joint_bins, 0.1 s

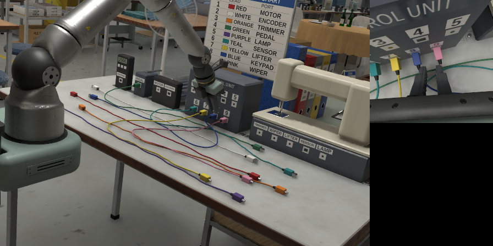R joints -4 47 -12 87 17 18 -8, 737 -62 885, 49 -8 -87, -17 -99 0, 15. Torso joints 514. Base. Camera -615 -978 1364, 75 58 -32, 64 -76 14

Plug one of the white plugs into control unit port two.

123 127 118 131 130 128 140 32 128 128 128 128
